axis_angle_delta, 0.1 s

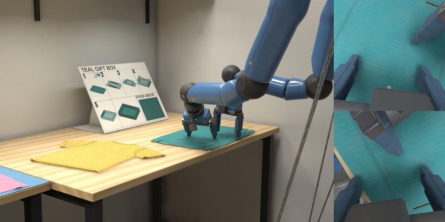R 455 -174 27, 7 -2 -100, 97 -24 7, 94. L 535 -118 21, 9 -61 -79, -99 -15 0, 94. Base. Camera -302 1498 414, 52 -84 -17, -85 -53 0

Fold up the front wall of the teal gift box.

right position: -0.2 0.1 0.0; rotation: -0.23 -0.97 0.00 0.7
left position: 0.0 0.1 -0.1; gripper: 9.4
base: 0.0 0.0 0.0
